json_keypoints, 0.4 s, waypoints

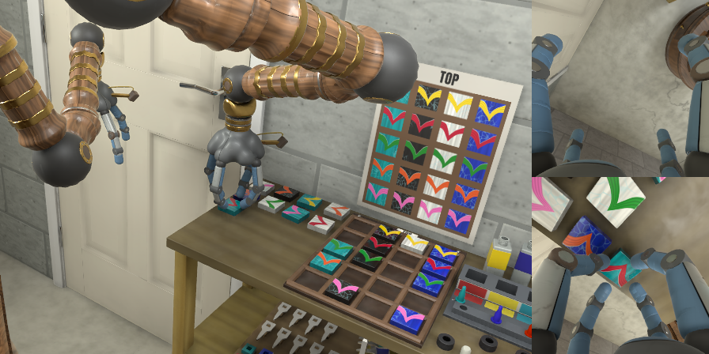R 611 14 835, 0 0 -100, -99 -11 0, 48, tips 0 -34 179, 34 0 179, 0 33 179, -34 0 179. L 519 435 854, 0 0 -100, 0 -100 0, 195, tips 0 110 179, 110 0 179, 0 -110 179, -110 0 179. Base. Camera -280 -710 1461, 73 52 -44, 61 -78 10
{"right": {"points": [610.6, 14.3, 954.9, 644.3, 18.0, 834.9, 576.7, 10.4, 834.9], "thumb": [0.0, -34.3, 179.0], "index": [33.8, -0.2, 179.2], "middle": [0.4, 33.4, 178.5], "ring": [-33.6, -0.3, 178.8]}, "left": {"points": [519.0, 435.0, 973.8, 518.7, 327.2, 853.8, 518.8, 542.6, 853.7], "thumb": [0.0, 109.7, 178.8], "index": [109.7, 0.0, 178.9], "middle": [0.0, -109.8, 178.8], "ring": [-109.8, 0.0, 178.8]}, "base": [0.0, 0.0, 0.000]}

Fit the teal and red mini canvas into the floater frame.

{"right": {"points": [610.8, 12.4, 954.4, 644.2, 15.8, 834.3, 576.7, 8.2, 834.5], "thumb": [0.0, -34.1, 178.7], "index": [34.1, 0.1, 178.7], "middle": [0.4, 33.3, 178.6], "ring": [-33.4, -0.2, 178.8]}, "left": {"points": [518.9, 434.8, 973.7, 518.7, 327.2, 853.7, 518.7, 542.6, 853.8]}, "base": [0.1, 0.1, 0.000]}
